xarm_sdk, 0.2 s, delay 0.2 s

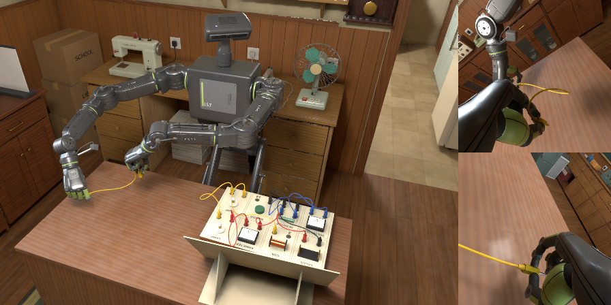R 587 -384 827, -1 -1 -100, 70 71 -1, 1, tips 17 35 106, 23 56 108, 6 45 63, -10 42 56, -22 42 51. L 479 -184 938, -1 1 -100, -14 99 1, 0, tips 15 -37 124, 16 -58 125, 7 -44 63, -10 -42 56, -22 -41 51. Base. Camera 1437 487 1827, -78 -25 -58, -32 95 1
right.set_servo_cartesian([587.5, -383.8, 827.2, -179.5, 0.1, 135.5])
right.set_gripper_position(4)
right.move_thumb(17.0, 34.9, 105.9)
right.move_index(22.7, 56.1, 107.6)
right.move_middle(6.3, 44.8, 62.9)
right.move_ring(-9.9, 41.8, 56.3)
right.move_little(-22.1, 41.9, 50.7)
left.set_servo_cartesian([478.7, -184.4, 938.3, 179.5, -0.4, -171.8])
left.set_gripper_position(0)
left.move_thumb(15.1, -37.1, 124.2)
left.move_index(16.1, -58.1, 125.1)
left.move_middle(6.8, -44.1, 63.0)
left.move_ring(-9.8, -42.3, 56.1)
left.move_little(-21.7, -41.0, 51.4)
base.move(0.0, 0.0, 0.0)

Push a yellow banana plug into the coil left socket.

right.set_servo_cartesian([583.0, -361.7, 842.1, -178.6, -1.1, 135.0])
right.set_gripper_position(0)
right.move_thumb(20.0, 46.8, 99.0)
right.move_index(20.9, 45.8, 101.6)
right.move_middle(6.3, 44.8, 62.8)
right.move_ring(-10.0, 41.7, 56.6)
right.move_little(-21.8, 41.9, 50.5)
left.set_servo_cartesian([470.2, -154.7, 937.8, 179.4, -0.4, -173.3])
left.move_thumb(18.0, -59.3, 115.3)
left.move_index(19.8, -37.1, 116.2)
left.move_middle(6.7, -44.1, 62.9)
left.move_ring(-9.9, -41.8, 56.2)
left.move_little(-21.2, -40.6, 51.6)
base.move(0.1, -0.1, 0.0)
